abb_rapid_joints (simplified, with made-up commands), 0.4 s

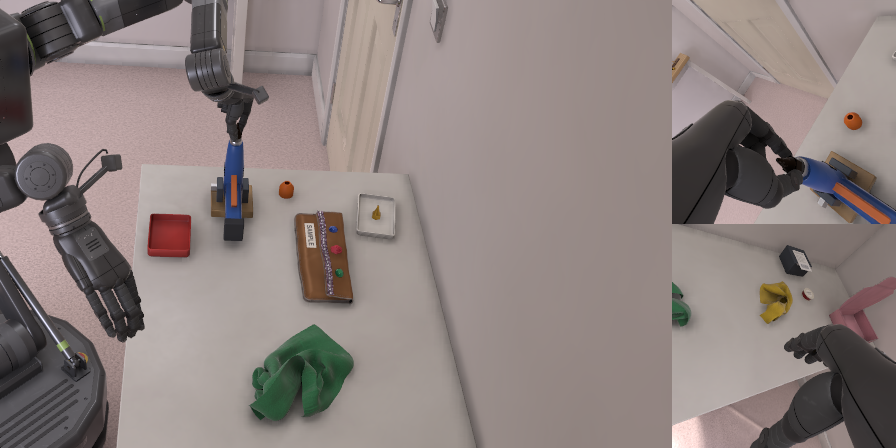R joints 97 28 -71 82 -119 89 -130, 603 -120 302, 0 0 -100, 100 0 0, 96, tips 15 -12 123, 21 106 124, 4 106 125, -13 107 122, -28 104 102. L joints 133 70 -129 121 82 -115 147, 341 432 201, 0 0 -100, 26 -97 0, 5, tips 17 -32 124, 16 -60 126, 7 -45 63, -10 -43 56, -22 -42 50. Torso joints 280. Base. Camera 1341 -701 1316, -40 63 -66, 77 63 13
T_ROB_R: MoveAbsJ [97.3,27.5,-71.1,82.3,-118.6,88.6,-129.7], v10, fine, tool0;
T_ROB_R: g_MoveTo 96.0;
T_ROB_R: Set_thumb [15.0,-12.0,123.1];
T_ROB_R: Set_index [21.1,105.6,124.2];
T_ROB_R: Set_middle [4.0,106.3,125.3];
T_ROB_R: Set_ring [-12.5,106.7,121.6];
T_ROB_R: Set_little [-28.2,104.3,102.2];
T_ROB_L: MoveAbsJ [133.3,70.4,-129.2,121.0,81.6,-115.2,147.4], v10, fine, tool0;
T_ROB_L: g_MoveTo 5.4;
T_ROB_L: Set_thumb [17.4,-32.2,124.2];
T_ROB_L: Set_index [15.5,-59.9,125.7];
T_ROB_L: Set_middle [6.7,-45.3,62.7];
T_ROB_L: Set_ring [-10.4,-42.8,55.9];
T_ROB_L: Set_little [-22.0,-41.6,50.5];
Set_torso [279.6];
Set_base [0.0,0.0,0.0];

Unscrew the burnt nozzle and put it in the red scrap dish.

T_ROB_L: MoveAbsJ [133.4,70.6,-129.2,121.1,81.5,-115.4,147.3], v10, fine, tool0;
T_ROB_L: g_MoveTo 0.0;
T_ROB_L: Set_thumb [16.5,-46.2,120.2];
T_ROB_L: Set_index [18.4,-44.6,120.5];
T_ROB_L: Set_ring [-10.2,-42.6,56.2];
T_ROB_L: Set_little [-21.4,-41.2,50.7];
Set_base [-0.1,0.0,0.0];
